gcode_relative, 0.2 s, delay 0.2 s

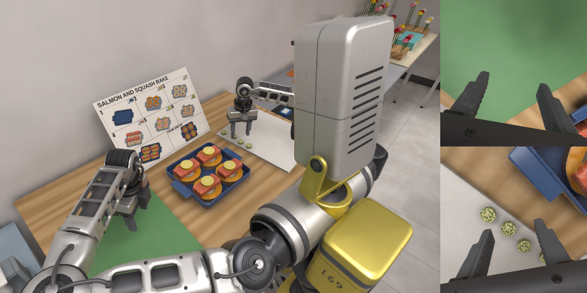R 506 -212 87, 0 0 -100, 45 89 0, 52. L 376 300 122, 0 0 -100, 64 -77 0, 62. Base. Camera -89 412 755, 57 -50 -65, -64 -77 3

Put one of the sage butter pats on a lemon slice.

T1 G91 G1 X1.4 Y-2.5 Z-9.3
